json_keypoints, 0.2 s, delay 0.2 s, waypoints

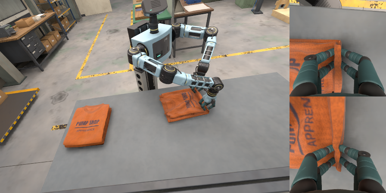R 558 -62 820, -8 -9 -99, 63 77 -12, 6, tips 18 -13 129, 19 9 128, -19 10 128, -19 -12 129. L 412 51 821, -8 -10 -99, 60 79 -13, 5, tips 19 11 127, 19 -11 127, -19 -11 128, -19 10 127. Base. Camera 756 -748 1635, -55 43 -71, 71 69 -13
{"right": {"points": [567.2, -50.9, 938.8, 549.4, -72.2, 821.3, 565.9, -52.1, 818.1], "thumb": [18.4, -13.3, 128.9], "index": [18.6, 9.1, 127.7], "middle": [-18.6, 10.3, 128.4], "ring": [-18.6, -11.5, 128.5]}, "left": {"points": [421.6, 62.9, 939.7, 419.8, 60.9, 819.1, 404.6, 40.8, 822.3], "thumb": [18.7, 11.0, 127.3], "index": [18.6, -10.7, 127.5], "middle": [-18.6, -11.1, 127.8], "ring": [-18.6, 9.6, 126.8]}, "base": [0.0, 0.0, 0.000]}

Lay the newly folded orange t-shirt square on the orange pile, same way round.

{"right": {"points": [563.7, -55.5, 937.1, 548.8, -74.3, 819.1, 561.3, -58.8, 816.8], "thumb": [18.4, 0.7, 123.7], "index": [18.6, -9.6, 119.5], "middle": [-18.6, -10.1, 118.4], "ring": [-18.6, 10.0, 118.7]}, "left": {"points": [419.0, 59.8, 937.5, 415.4, 55.9, 817.2, 403.5, 40.0, 819.8], "thumb": [18.7, -4.1, 120.7], "index": [18.6, 15.3, 113.0], "middle": [-18.6, 14.9, 113.9], "ring": [-18.6, -14.5, 114.1]}, "base": [-0.2, -0.2, 0.000]}
